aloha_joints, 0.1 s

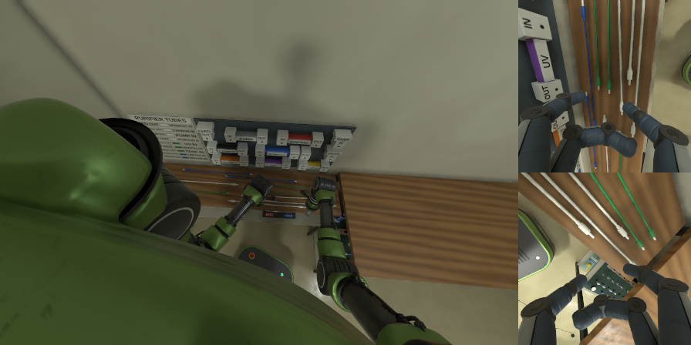R joints -21 12 73 9 -106 41, 498 -85 888, 27 -20 -94, 92 -25 31, 23, tips 0 -34 145, 12 34 146, -12 -22 98. L joints -10 -15 107 -1 -101 28, 414 207 926, 49 23 -84, -82 -22 -54, 23, tips 0 34 146, 12 -34 146, -12 22 98. Torso joints 806. Base. Camera 91 33 1795, 43 24 -87, 49 -87 0
[-0.176, -0.259, 1.870, -0.009, -1.762, 0.488, 0.19, 0.000, 0.034, 0.146, 0.012, -0.034, 0.146, -0.012, 0.022, 0.098, -0.370, 0.208, 1.276, 0.151, -1.847, 0.713, 0.18, 0.000, -0.034, 0.145, 0.012, 0.034, 0.146, -0.012, -0.022, 0.098, 0.806, 0.000, 0.000, 0.000]

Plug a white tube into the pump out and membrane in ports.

[-0.250, -0.308, 1.847, -0.012, -1.684, 0.670, 0.18, 0.000, 0.034, 0.145, 0.012, -0.035, 0.147, -0.012, 0.022, 0.098, -0.375, -0.006, 1.500, 0.097, -1.772, 0.816, 0.18, 0.000, -0.034, 0.146, 0.012, 0.034, 0.146, -0.012, -0.022, 0.098, 0.806, 0.000, 0.000, 0.000]
